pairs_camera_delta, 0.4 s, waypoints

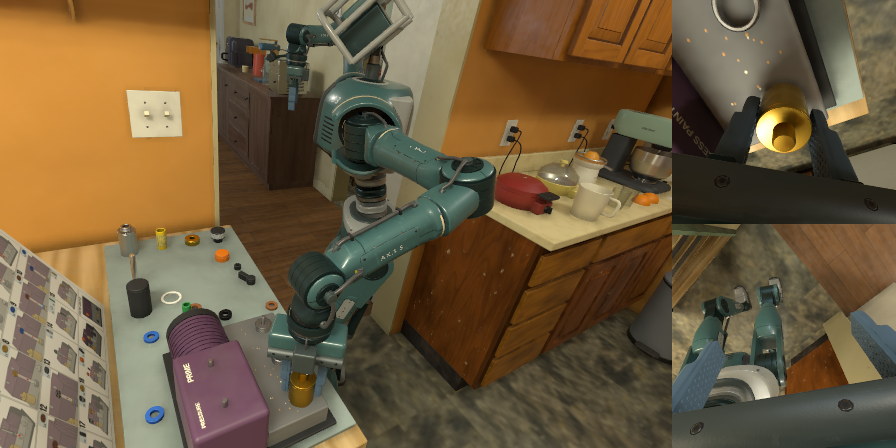R -146 -412 1265, -13 87 47, -2 -48 88, 110. L -54 257 597, -13 87 47, 99 16 -2, 42. Base. Camera 604, 13 -87 -47

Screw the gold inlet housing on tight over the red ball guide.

R: position x=+0 y=+0 z=+0 | L: rotation rx=-0.1 ry=+0.9 rz=+0.5 grip=+12
